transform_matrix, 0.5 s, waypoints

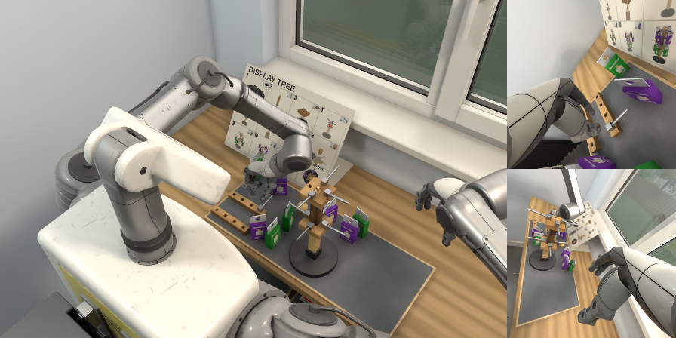R 568 -244 353, 0 0 -100, 64 77 0, 82, tips 11 2 134, 26 99 135, 7 100 135, -11 43 71. L 571 253 93, -29 1 -96, -2 -100 0, 9, tips 16 -33 134, 16 -69 136, 7 -47 80, -11 -43 71. Base. Camera -141 -380 1192, 51 47 -72, 63 -77 -5
right matrix: -0.766 0.642 -0.003 0.568 0.642 0.766 -0.002 -0.244 0.001 -0.003 -1.000 0.353; gripper: 0.082; thumb: 0.011 0.002 0.134; index: 0.026 0.099 0.135; middle: 0.007 0.100 0.135; ring: -0.011 0.043 0.071
left matrix: 0.957 -0.021 -0.290 0.571 -0.020 -1.000 0.008 0.253 -0.290 -0.002 -0.957 0.093; gripper: 0.009; thumb: 0.016 -0.033 0.134; index: 0.016 -0.069 0.136; middle: 0.007 -0.047 0.080; ring: -0.011 -0.043 0.071
base: 0.000 0.000 0.000

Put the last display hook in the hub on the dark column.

right matrix: -0.766 0.642 -0.003 0.568 0.642 0.766 -0.001 -0.244 0.001 -0.003 -1.000 0.352; thumb: 0.011 0.001 0.134
left matrix: 0.952 0.005 -0.307 0.568 0.008 -1.000 0.010 0.243 -0.307 -0.012 -0.952 0.077; thumb: 0.015 -0.033 0.134; middle: 0.006 -0.047 0.081; ring: -0.011 -0.043 0.072
